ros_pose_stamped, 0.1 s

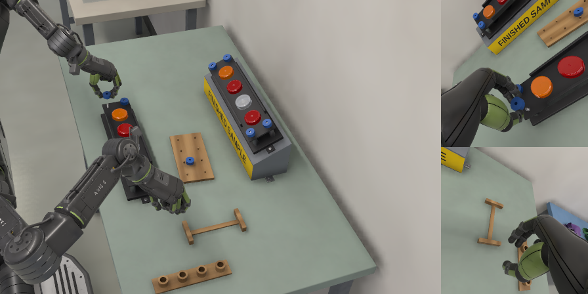R 463 -351 136, 0 -1 -100, 92 -39 0, 33, tips 15 23 124, 24 71 125, 6 71 125, -10 40 66, -22 39 59. L 415 165 110, 0 -1 -100, -100 5 0, 17, tips 14 -31 124, 24 -64 125, 6 -63 125, -10 -43 56, -22 -42 51. Base. Camera 211 -1257 1261, 28 66 -70, 94 -35 5
right_pose: {position: {x: 0.4628, y: -0.3512, z: 0.1360}, orientation: {x: 0.834, y: 0.552, z: -0.004, w: 0.001}}
right_gripper: {position: 0.0328}
right_thumb: {thumb_x: 0.0149, thumb_y: 0.0229, thumb_z: 0.1241}
right_index: {index_x: 0.0238, index_y: 0.0706, index_z: 0.1254}
right_middle: {middle_x: 0.0059, middle_y: 0.0707, middle_z: 0.1252}
right_ring: {ring_x: -0.0098, ring_y: 0.0404, ring_z: 0.0659}
right_little: {little_x: -0.0215, little_y: 0.0390, little_z: 0.0593}
left_pose: {position: {x: 0.4150, y: 0.1648, z: 0.1099}, orientation: {x: 0.690, y: -0.724, z: 0.004, w: 0.002}}
left_gripper: {position: 0.0174}
left_thumb: {thumb_x: 0.0138, thumb_y: -0.0312, thumb_z: 0.1238}
left_index: {index_x: 0.0239, index_y: -0.0643, index_z: 0.1249}
left_middle: {middle_x: 0.0059, middle_y: -0.0630, middle_z: 0.1250}
left_ring: {ring_x: -0.0103, ring_y: -0.0435, ring_z: 0.0560}
left_little: {little_x: -0.0219, little_y: -0.0416, little_z: 0.0507}
base: {forward: 0.0000, left: 0.0000, turn_left: 0.000}

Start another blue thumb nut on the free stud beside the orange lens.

right_pose: {position: {x: 0.4629, y: -0.3513, z: 0.1360}, orientation: {x: 0.834, y: 0.552, z: -0.004, w: 0.001}}
right_gripper: {position: 0.0329}
right_thumb: {thumb_x: 0.0143, thumb_y: 0.0229, thumb_z: 0.1241}
right_index: {index_x: 0.0238, index_y: 0.0704, index_z: 0.1254}
right_middle: {middle_x: 0.0060, middle_y: 0.0707, middle_z: 0.1253}
right_little: {little_x: -0.0214, little_y: 0.0390, little_z: 0.0591}
left_pose: {position: {x: 0.4145, y: 0.1660, z: 0.1002}, orientation: {x: 0.690, y: -0.723, z: 0.004, w: 0.002}}
left_gripper: {position: 0.0028}
left_thumb: {thumb_x: 0.0142, thumb_y: -0.0425, thumb_z: 0.1207}
left_index: {index_x: 0.0229, index_y: -0.0582, index_z: 0.1233}
left_middle: {middle_x: 0.0058, middle_y: -0.0578, middle_z: 0.1230}
left_ring: {ring_x: -0.0104, ring_y: -0.0437, ring_z: 0.0559}
left_little: {little_x: -0.0214, little_y: -0.0416, little_z: 0.0506}
base: {forward: 0.0001, left: -0.0001, turn_left: 0.000}
